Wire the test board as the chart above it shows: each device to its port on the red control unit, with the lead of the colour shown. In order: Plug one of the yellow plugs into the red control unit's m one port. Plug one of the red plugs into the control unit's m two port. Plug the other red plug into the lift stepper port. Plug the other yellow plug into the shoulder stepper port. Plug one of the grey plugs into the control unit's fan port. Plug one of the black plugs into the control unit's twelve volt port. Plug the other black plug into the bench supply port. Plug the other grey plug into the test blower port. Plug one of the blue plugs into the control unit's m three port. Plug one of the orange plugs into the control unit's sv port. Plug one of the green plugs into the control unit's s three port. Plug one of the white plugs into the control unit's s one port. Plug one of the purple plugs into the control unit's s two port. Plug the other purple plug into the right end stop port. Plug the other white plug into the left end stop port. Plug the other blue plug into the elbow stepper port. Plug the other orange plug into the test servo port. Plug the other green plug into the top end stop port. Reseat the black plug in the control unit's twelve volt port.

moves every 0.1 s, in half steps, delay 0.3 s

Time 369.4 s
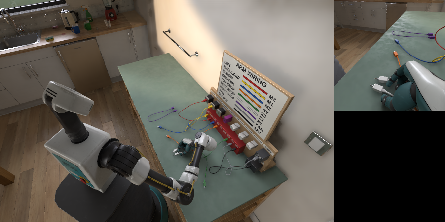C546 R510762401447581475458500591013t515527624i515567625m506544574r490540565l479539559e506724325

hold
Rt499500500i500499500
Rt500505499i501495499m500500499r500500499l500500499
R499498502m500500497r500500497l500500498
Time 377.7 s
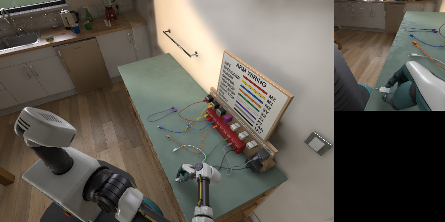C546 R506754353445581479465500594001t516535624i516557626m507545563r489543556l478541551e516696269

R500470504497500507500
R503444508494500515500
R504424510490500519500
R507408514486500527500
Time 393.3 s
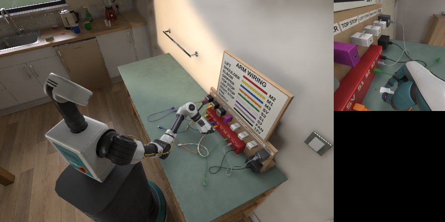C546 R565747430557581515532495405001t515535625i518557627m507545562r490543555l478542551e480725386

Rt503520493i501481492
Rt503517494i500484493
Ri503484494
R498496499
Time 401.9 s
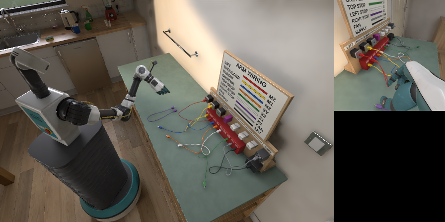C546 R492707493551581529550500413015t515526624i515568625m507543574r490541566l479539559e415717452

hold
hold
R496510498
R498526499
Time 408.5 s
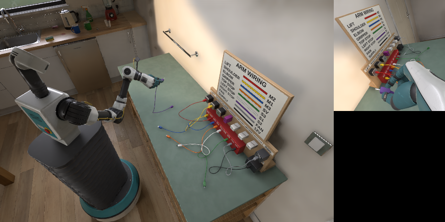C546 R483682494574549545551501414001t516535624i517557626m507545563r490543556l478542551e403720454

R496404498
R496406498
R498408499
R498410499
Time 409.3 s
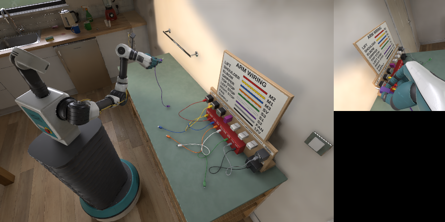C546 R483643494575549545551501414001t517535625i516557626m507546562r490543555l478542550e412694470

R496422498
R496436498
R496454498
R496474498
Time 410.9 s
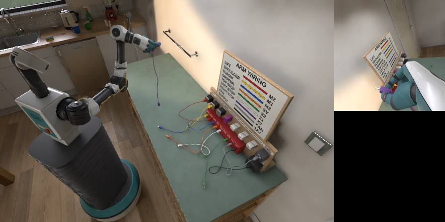C546 R483623494575549545551501414001t517535625i516557626m507545563r490543556l478542551e416674475

hold
hold
hold
hold
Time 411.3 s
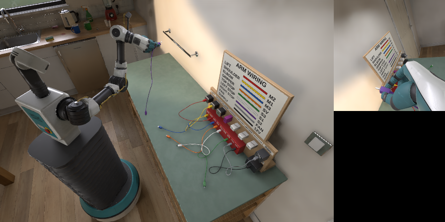C546 R483623494575549545551501414001t517535625i516557626m507545563r490543556l478542551e416674475

hold
hold
hold
Rt500515495
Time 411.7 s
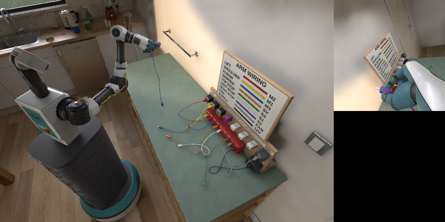C546 R483623494575549545551501414001t517535625i516557626m507545563r490543556l478542551e416674475

hold
hold
R487496495
R472496488
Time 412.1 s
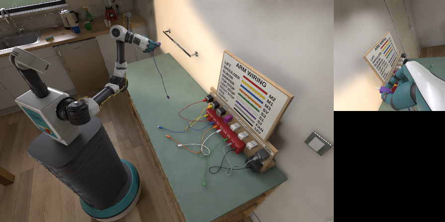C546 R483623494575549545551501414001t516535625i516557626m507545563r490543556l478542551e416674475

R448496478
R433496469
R423496466
R426498464t501518494i504480492l501500500
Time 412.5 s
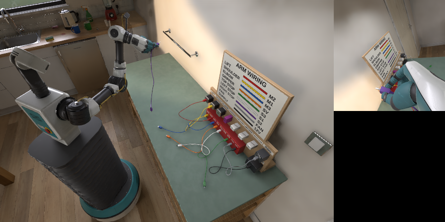C546 R478623492575549545551501414001t516535624i516557626m507545563r490543556l478542551e413675476

R442498473t501521493i504477490
R464498483t502524491i504474488
R482496492t505527489i501472486
Rt506519493i501479491r500500499
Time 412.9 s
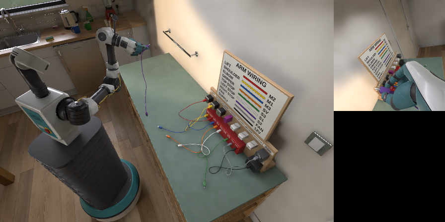C546 R464623485575549545551501414000t515535624i521556626m507545563r490543556l478542551e403677479

R496496498t506515495i502484494
hold
Ri503484494
hold
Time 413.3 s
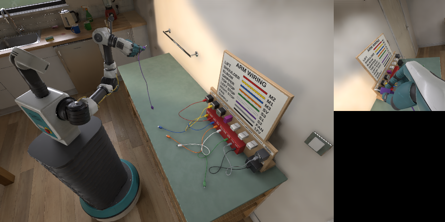C546 R462623485575549545551501414001t515534625i516557626m507545563r490543556l478542551e401677479

B501493496
B503482489
B505470481
B507459475
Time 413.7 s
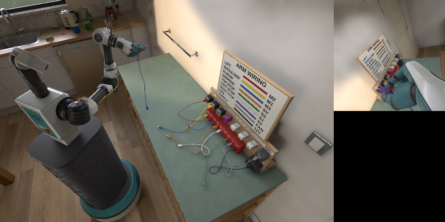C546 R462622484575549545551500414001t517534625i516557626m507545563r490543556l478542551e403677479

B509450470
B509445466
B509443465
B509444465
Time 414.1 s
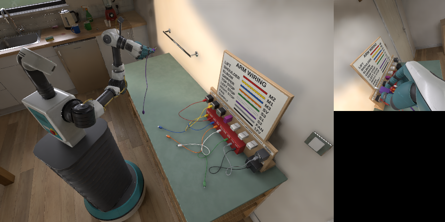C546 R484623470578549539545500410001t517534625i517557626m507545563r490543556l478542551e424677469

B508449468
B507455473
B506464479
B504476485
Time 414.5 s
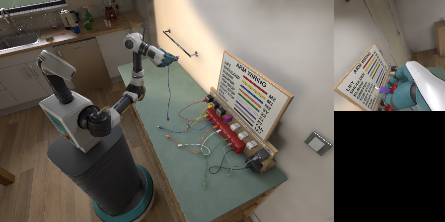C546 R515623444582549530534501406001t517534625i517557626m507545563r490543556l478542551e451677453

B501490493
hold
hold
hold
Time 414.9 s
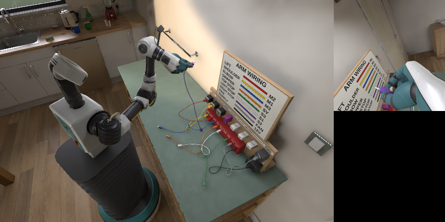C546 R525623435583549527531501405001t517534625i517557626m507545563r490543556l478542551e462677445

hold
hold
hold
hold
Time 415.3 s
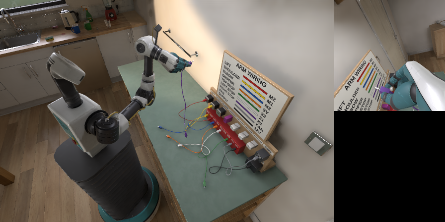C546 R523622436583549527531500405001t517534625i517557626m507545563r490543556l478542551e463677444

hold
hold
hold
hold
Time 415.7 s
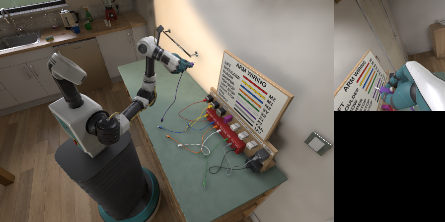C546 R523623436583549527531501405001t517534625i517557626m507545563r490543556l478542551e463677444

hold
hold
R494496498
R491496490499504497500
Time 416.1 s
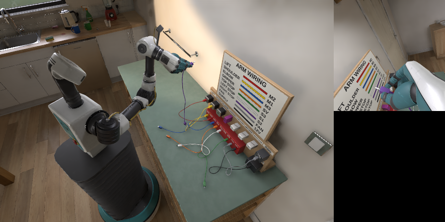C546 R523623436583549527531501405001t517534625i517557626m507545563r490543556l478542551e463677444

R485498479500510494500
R477500458500520489500
R471500440498528484500
R468500426494532478500t501517494i502482492
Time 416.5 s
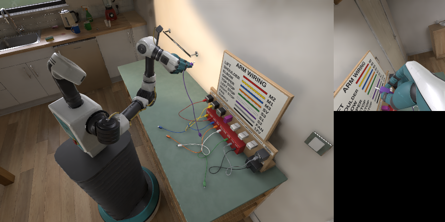C546 R522623434585547524528500404001t517534625i517557626m507545563r490543556l478542551e463678444

R467500419492536473500t501520493i503479491
R469502415490536467500t502523491i505477489
R471504414487532464500t502526490i505474488
R475504411484530461500t503529488i504471485
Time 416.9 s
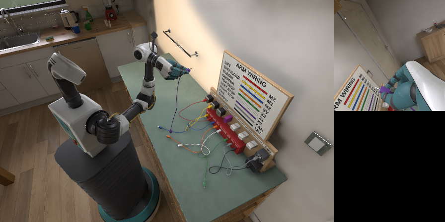C546 R516623417595532500503493400001t517534625i517556626m507545563r490543556l478542551e461686442

R477504410481526457500t504532486i507470484
R482506410476522455500
R483506411474518454500
R488506421475512457500
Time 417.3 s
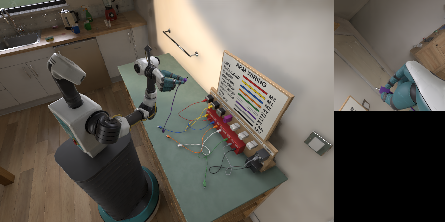C546 R512623400598508481483484403001t517535625i516556626m507545563r490543556l478542551e464703433

R491506433479508463500t503528488i506472486
R495510446480504470500t503531486i506469484
R498520458482502475500
R501534472486502481500
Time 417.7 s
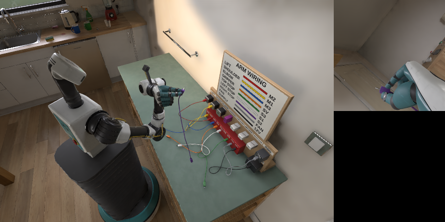C546 R509624382592472474467474409001t517535625i516556626m507545563r490543556l478542551e477720402

R503550488493502491500i506469483
R506560502499500497500
R506564511500500500500
R507566514
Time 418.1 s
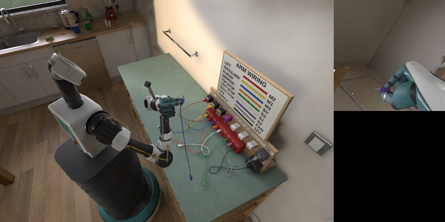C546 R510631377589460477463470412001t517535625i516556626m507545563r490543556l478542551e482723367

R509566510
R511568511501500503500t503529487i506471485
R515572515501498507500
R521574522503496514500t503524490i505476488
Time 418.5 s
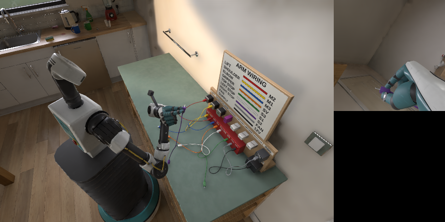C546 R512645379588459477463470412001t517535625i516556626m507545563r490543556l478542551e474728357

R532578531505492524500t501516494i503483493m500501499l500500499
R543582538508490534500t501515495i503485494
R548586542507488540500
R553590544508486542500
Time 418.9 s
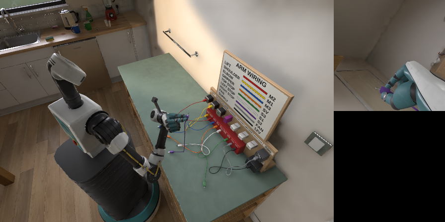C546 R517661382592468479469468410001t517534625i516556626m507545563r490543556l478542551e463735358

R553588544508486542500t502519494i503482493m500499501l501500501
R555590545509486545500t502522492i503479490
R553588544509488545500t503525490i503475488
R555588545509486545500t503527489i502472486
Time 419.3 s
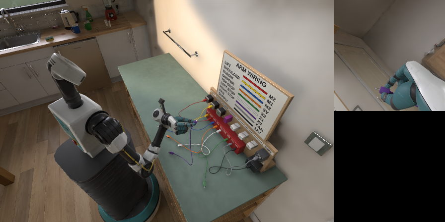C546 R530684392599501487488468406001t517534625i519556626m507545562r490543555l478542550e454739368

R555588545507486544500t504530487i505471485
R556588543508486542500t504532486i506470484
R556590543510486543500
R556590543509486545500
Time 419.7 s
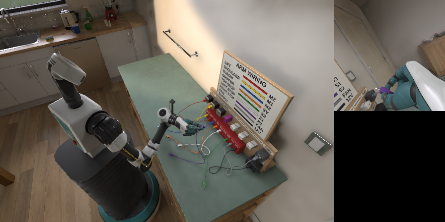C546 R541701400596529496504473404001t516534625i516556626m507545563r490543555l478542551e453739376

R556588543507486544500
R558588542508488542500
R558588542510488543500
R558586542509488541500
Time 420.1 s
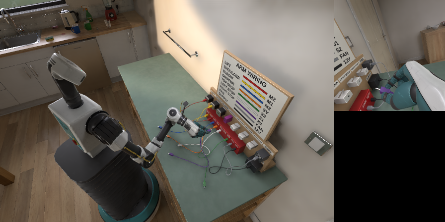C546 R553722409582556508520484403001t516535625i516556625m507545563r490543555l478542551e458737381

R555582539508488534500
R551574533504492526500
R544560525503494514500
R533544518501496507500
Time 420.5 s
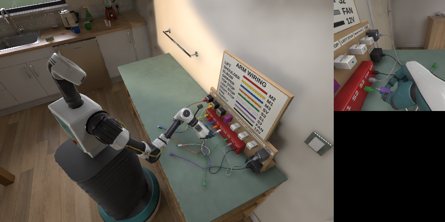C546 R565742418563576518531497405001t516535625i516556625m507545563r490543555l478542551e467732387

R520524509
R509508504
R502500501501500498500t505530487i506471485
Rt503522492i504479491m500501499
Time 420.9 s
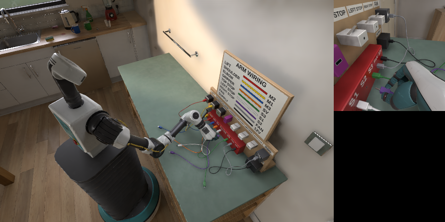C546 R572753422556580521533501406001t516535625i516556625m507545563r490543555l478542551e472728391

Rt503515495i503485494
hold
hold
hold
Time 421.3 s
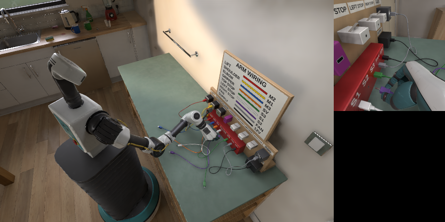C546 R573753422556580521533501406001t517534625i516556626m507545562r490543555l478542551e472728391

hold
R499496497
hold
hold
hold
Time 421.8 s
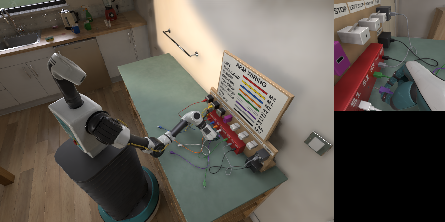C546 R573753422556580521533501406002t517534625i517557626m507546562r490543555l478542551e472728391

R505496504498500504500
R512496507495498507500
R516494509495498507500
R514496508496500505500
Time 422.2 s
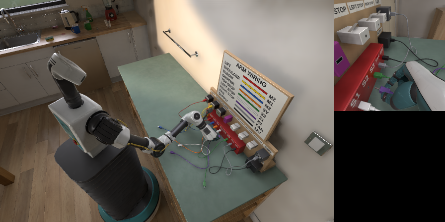C546 R574754422555581520533501406002t517534625i517557626m507546562r490543555l478542551e473728391

R512496507498500504500
R508496506
R505494504
R502496501
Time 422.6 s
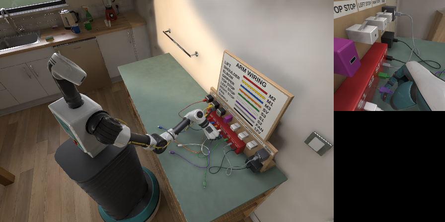C546 R577754424552583519534500406002t517534625i517557626m507546562r490543555l478542551e476724395

hold
hold
R505496504
R510496508
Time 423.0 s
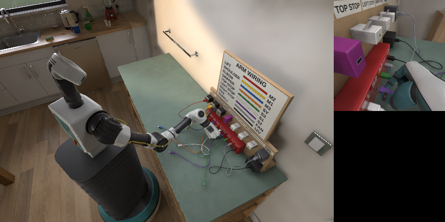C546 R578754424552583519534500406002t517534625i517557626m507546562r490543555l478542551e477723396

R511494509t502517494i502483493m500499501
R510496508t503520493i503479491
R511496509t504523491i504476489
R511498511t505525490i505474488
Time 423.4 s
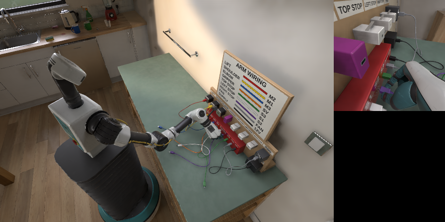C546 R579754425552584519534500406001t516535625i517557626m507545562r490543555l478542551e478721398

R511498511t506528488i506471486
R511498511t507530486i507469483
hold
hold
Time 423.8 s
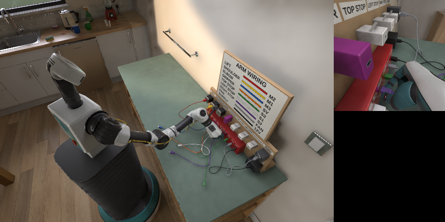C546 R581754426552584518534500406000t515536624i516557626m507545563r490543555l478542551e479720399

Rt507529487i507468484
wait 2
R501498507t504515495i503483493
R498498506t500499500i500499500
R497498503t500498500i500502500
R495498502t500496500i500503500
